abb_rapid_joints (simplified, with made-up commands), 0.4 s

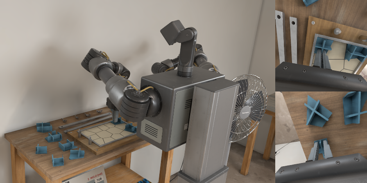R joints 104 43 -120 121 -67 -2 -19, 442 -301 23, 0 0 -100, -6 100 0, 17. L joints 104 -8 -117 83 -62 17 -87, 505 -33 41, 0 0 -100, -100 0 0, 3. Torso joints 709. Base. Camera -739 1078 808, 66 -67 -33, -69 -72 8
T_ROB_R: MoveAbsJ [104.0,43.1,-120.4,120.6,-67.1,-1.5,-19.0], v10, fine, tool0;
T_ROB_R: g_MoveTo 16.7;
T_ROB_L: MoveAbsJ [103.6,-8.5,-117.1,83.4,-62.2,16.8,-87.4], v10, fine, tool0;
T_ROB_L: g_MoveTo 2.7;
Set_torso [709.1];
Set_base [0.0,0.0,0.0];

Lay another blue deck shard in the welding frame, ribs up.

T_ROB_R: g_MoveTo 0.0;
T_ROB_L: MoveAbsJ [103.6,-9.1,-117.4,82.7,-62.4,17.0,-87.5], v10, fine, tool0;
T_ROB_L: g_MoveTo 16.7;
Set_base [0.2,0.0,0.0];
